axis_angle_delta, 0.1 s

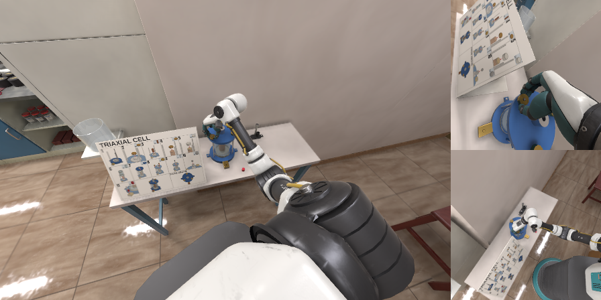R 522 -303 193, 0 1 -100, 87 49 0, 21, tips 13 28 124, 24 63 125, 6 65 125, -10 42 57, -22 41 51. Base. Head -35 50. Camera 57 -51 714, 52 -37 -77, -58 -81 0

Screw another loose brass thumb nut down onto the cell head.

position: 0.1 0.0 0.1; rotation: 0.00 0.00 -1.00 29.5; gripper: 0.7; thumb: 0.5 0.7 -0.1; index: 0.0 -0.3 0.0; middle: 0.0 -0.5 -0.1; ring: 0.0 0.0 0.0; little: 0.0 0.0 0.0
base: 0.0 0.0 0.0
